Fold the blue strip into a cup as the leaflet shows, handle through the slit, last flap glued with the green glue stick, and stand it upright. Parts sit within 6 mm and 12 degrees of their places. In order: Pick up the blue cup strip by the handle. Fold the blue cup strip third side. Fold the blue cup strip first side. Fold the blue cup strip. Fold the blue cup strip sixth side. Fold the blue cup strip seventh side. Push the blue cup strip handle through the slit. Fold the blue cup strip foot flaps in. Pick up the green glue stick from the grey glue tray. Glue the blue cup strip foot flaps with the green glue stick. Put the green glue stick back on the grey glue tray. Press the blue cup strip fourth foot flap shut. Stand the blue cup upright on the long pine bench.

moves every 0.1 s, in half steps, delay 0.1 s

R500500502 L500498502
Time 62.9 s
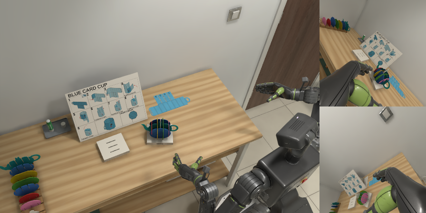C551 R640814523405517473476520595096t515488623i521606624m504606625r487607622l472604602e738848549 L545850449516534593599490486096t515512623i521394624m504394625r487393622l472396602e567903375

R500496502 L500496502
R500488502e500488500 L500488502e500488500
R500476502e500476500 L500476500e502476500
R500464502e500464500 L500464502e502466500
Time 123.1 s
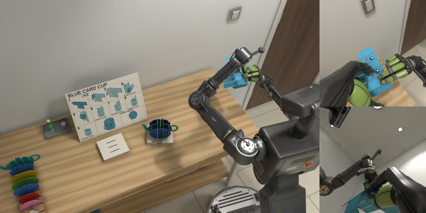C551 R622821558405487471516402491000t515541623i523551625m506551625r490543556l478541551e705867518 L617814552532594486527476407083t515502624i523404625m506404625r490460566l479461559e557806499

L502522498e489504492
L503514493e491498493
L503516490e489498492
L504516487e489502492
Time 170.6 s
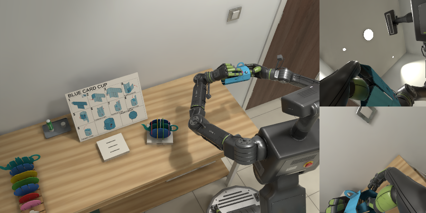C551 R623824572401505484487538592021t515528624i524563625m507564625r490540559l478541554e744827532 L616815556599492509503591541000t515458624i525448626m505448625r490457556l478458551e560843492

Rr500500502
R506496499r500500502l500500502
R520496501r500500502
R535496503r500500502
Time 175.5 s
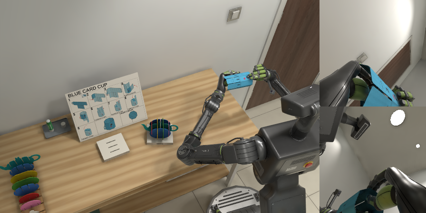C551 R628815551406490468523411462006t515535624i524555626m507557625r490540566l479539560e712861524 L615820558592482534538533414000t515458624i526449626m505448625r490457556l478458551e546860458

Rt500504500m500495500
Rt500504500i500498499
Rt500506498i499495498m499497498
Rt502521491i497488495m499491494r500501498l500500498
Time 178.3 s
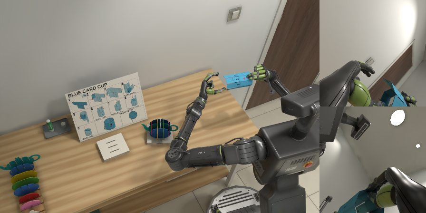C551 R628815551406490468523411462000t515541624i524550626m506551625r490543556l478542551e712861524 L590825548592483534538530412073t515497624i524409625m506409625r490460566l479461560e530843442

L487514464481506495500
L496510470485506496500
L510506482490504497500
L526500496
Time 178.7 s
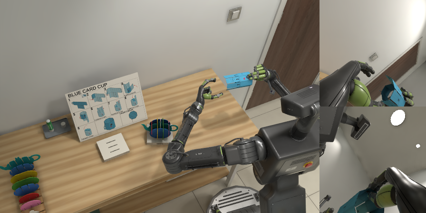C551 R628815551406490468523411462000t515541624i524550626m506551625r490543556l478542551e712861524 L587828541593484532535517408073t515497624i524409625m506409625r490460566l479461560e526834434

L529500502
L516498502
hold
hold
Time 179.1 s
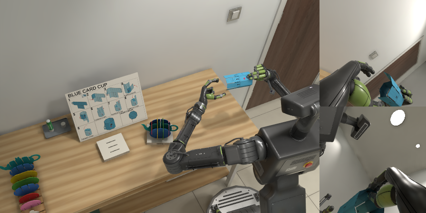C551 R628815551406490468523411462000t515541624i524550626m506551625r490543556l478542551e712861524 L591828542593484532535516408073t515497624i524409625m506409625r490460566l479461560e527836435

R502498498i493479489m499483490 L502498498
hold
L504498499
L506500499
hold
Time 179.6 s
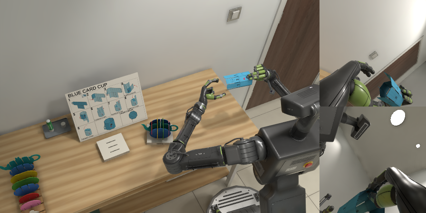C551 R628815551406490468523411462000t515541624i524550625m506552625r490543556l478542551e712861524 L590828542593484532535516408073t515497624i524409625m506409625r490460566l479461560e527836435

hold
hold
L507498509508502499500
L515498520516506498500
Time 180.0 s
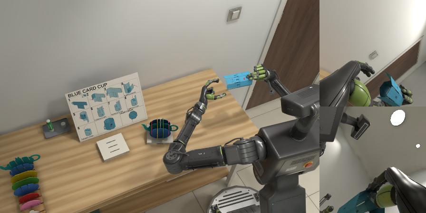C551 R628815551406490468523411462000t515541624i524550625m506552625r490543556l478542551e712861524 L591829542593483532535517408073t515497624i524409625m506409625r490460566l479461560e527837435

L522494525512504500500
L526486527
L518480528
L509474531
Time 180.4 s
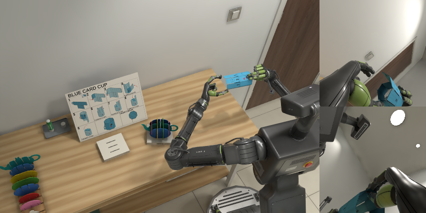C551 R628815551406490468523411462000t515541624i524550625m506552625r490543556l478542551e712861524 L595827548594481529533523408073t515497624i524409625m506409625r490460566l479461560e529841442

L505474534
L511476533
L519476532
L524480529
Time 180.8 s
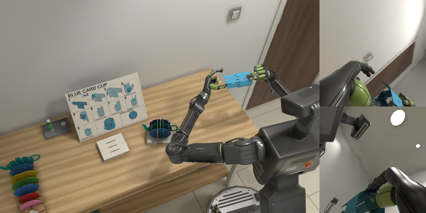C551 R628815551406490468523411462000t515541624i524550625m506552625r490543556l478542551e712861524 L597822555594481529533523408073t515498624i524409625m506409625r490460566l479461560e530841450

L528484524
L531488520
L530488514
L526492510
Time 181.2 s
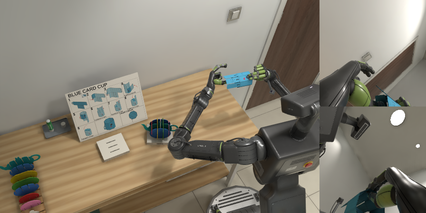C551 R628815551406490468523411462000t515541624i524550625m506552625r490543556l478542551e712861524 L603819561594481529533523408073t515497624i524409625m506409625r490460566l479461560e533842457

L517496504
hold
L486500490
L469506478
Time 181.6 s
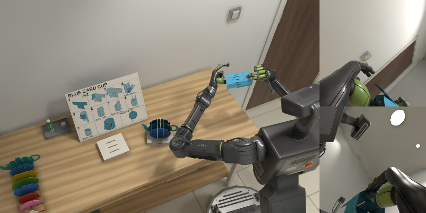C551 R628815551406490468523411462000t515541624i524549625m506552625r490543556l478542551e712861524 L605819562594481529533523408073t515497624i524409625m506409625r490460566l479461560e535844459

L459514466
L455520456
L445512455
L439502458
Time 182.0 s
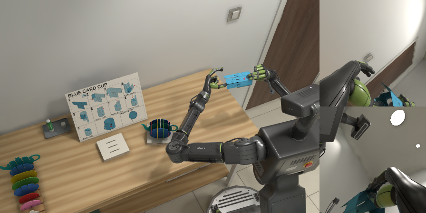C551 R628815551406490468523411462000t515541624i524549625m506552625r490543556l478542551e712861524 L595823554594481529533523408073t515497624i524409625m506409625r490460566l479461560e531840451

L468486448
L505476439
L535480461
Rt507535480i493479488 L544490494
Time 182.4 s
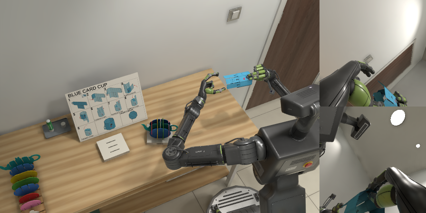C551 R628815551406490467523411462000t515541624i524549625m506552625r490543556l478542551e712861524 L590820543594481529533523408073t515497624i524409625m506409625r490460566l479461560e526834439

L531500522
L511506537
L502508540
L505508538
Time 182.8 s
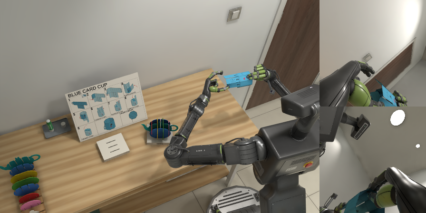C551 R628815551406490468523411462000t515541624i523550625m506552625r490543556l478542551e712861524 L595821549594481529533523408073t515497624i524409625m506409625r490460566l479461560e528838443

L513508536
L519506536
L525504535
L529504530
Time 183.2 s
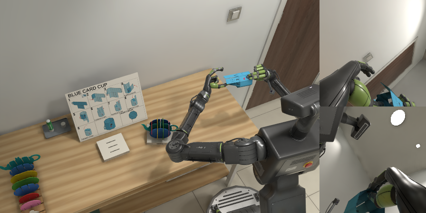C551 R628815551406490468523411462000t515541624i523550625m506552625r490543556l478542551e712861524 L598822557594481528533523408073t515497624i524409625m506409625r490460566l479461560e531840452

L529502522
L528498514
L523498509
L517498504
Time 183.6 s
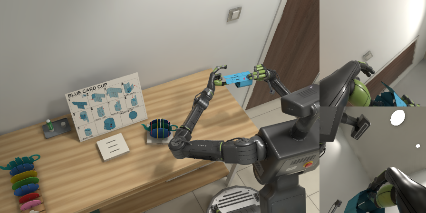C551 R628815551406490468523411462000t515541624i523550625m506552625r490543556l478542551e712861524 L603823562594481529533523408073t515497624i524409625m506409625r490460566l479461560e534844458

L504498497
L488496490
L473494478
L461492465
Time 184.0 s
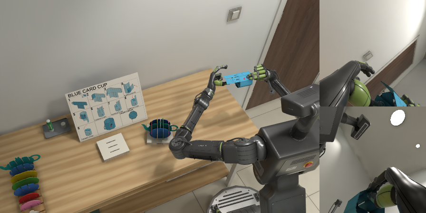C551 R628815551406490468523411462000t515541624i523550625m506552625r490543556l478542551e712861524 L602823561594481529533523408073t515497624i524409625m506409625r490460566l479461560e535844458

L447492455
L443490454
L450476459
L465460467
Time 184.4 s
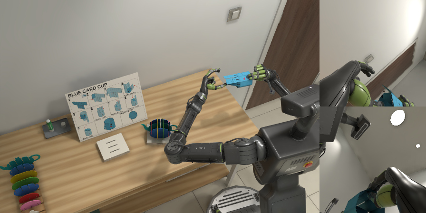C551 R628815551406490468523411462000t515541624i523550625m506552625r490543556l478542551e712861524 L591822552594481529533523408073t515497624i524409625m506409625r490460566l479461560e529837448

L495450477
L520452485
L532476499
L532504513
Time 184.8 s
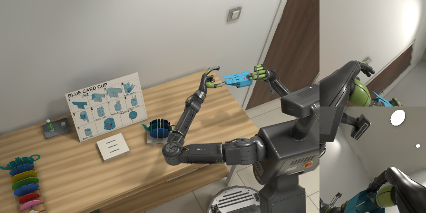C551 R628815551406490468523411462000t515541624i523550625m506552625r490543556l478542551e712861524 L590812548594481529533523408073t515497624i524409625m506409625r490460566l479461560e526831443

L521522521
L511530523
Rt507534481i494479490m498482489 L511532523
L515530522
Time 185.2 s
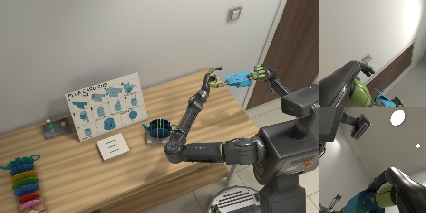C551 R628815551406490468523411462000t515541624i523550625m506552625r490543556l478542551e712861524 L594818553594481529533523408073t515497624i524409625m506409625r490460566l479461560e528835447

L524528523
L529524522
L531516520
L533510515
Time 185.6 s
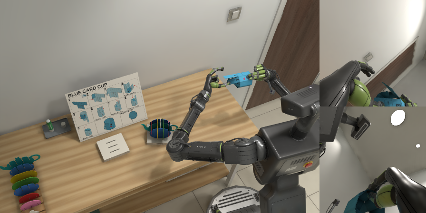C551 R628815551406490468523411462000t515541624i524549625m507551625r490543556l478542551e712861524 L599824558594481529533523408073t515498624i524409625m506409625r490460566l479461560e531841453

L530506512
L527504508
L519502505
L508498501
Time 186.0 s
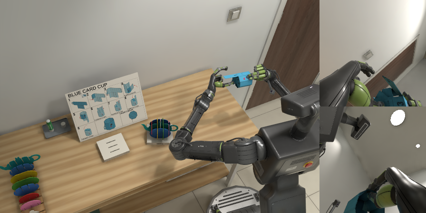C551 R628815551406490468523411462000t515541624i524549625m507551625r490543556l478542551e712861524 L604825561594481529533523408073t515498624i524409625m506409625r490460566l479461560e535845457

L487492492
L467488483
L458476472
L450470465
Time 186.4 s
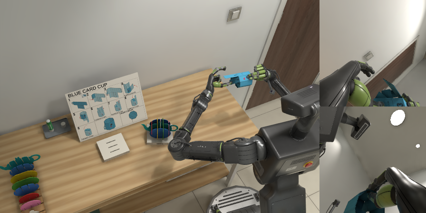C551 R628815551406490468523411462000t515541624i524549625m507551625r490543556l478542551e712861524 L600824559594481529533523408073t515497624i524409625m506409625r490460566l479461560e533843456

L438476465
L431488472
L453496485
hold
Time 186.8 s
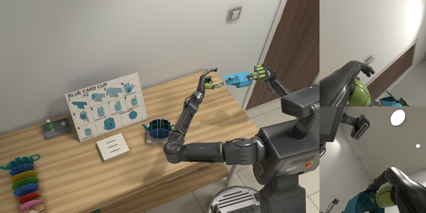C551 R628815551406490468523411462000t515541624i524549625m507551625r490543556l478542551e712861524 L586820553594481529533523408073t515497624i524409625m506409625r490460566l479461560e527834446

hold
hold
L504496497
hold
L491500493t500493500i500506500m500505500
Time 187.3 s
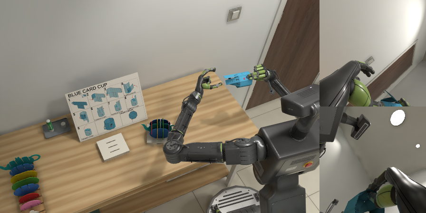C551 R628815551406490468523411462000t515541624i524549625m507551625r490543556l478542551e712861524 L586820553594481529533523408073t515497624i524409625m506409625r490460566l479461560e526832445

L470504488
R505498505490500499500 L455506484t500494500i500505500m500505500
R506498515471504496500 L453508483t500498500i500501500m500501500
R509498523461506496500 L457506484500498500500t500490500i500505500m500505499r500500499l500500499
